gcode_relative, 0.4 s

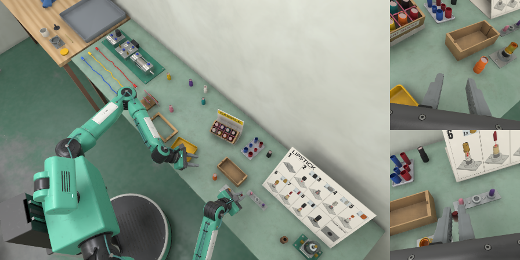R 708 -222 103, 78 14 -61, 16 -99 -2, 10. L 589 35 103, 72 -29 -63, -38 -93 0, 36. Base. Camera 443 -468 1490, 14 43 -89, 90 -43 -7

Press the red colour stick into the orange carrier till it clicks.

T1 G91 G1 X-66.2 Y36.5 Z0.9 A0.0 B-0.1 C-0.4 S8.4
